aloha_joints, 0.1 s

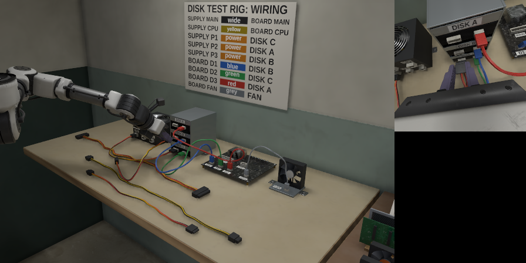R joints -65 95 100 123 -43 -62 103, 802 47 78, 71 5 -70, 7 -100 0, 24. Torso joints 652. Base. Camera 29 -907 549, 66 67 -34, 71 -70 0
[-1.142, 1.654, 1.754, 2.142, -0.748, -1.074, 1.789, 0.22, 0.652, 0.000, 0.000, 0.000]

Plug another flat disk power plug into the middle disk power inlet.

[-1.116, 1.653, 1.752, 2.099, -0.760, -1.063, 1.804, 0.00, 0.652, 0.000, 0.000, 0.000]
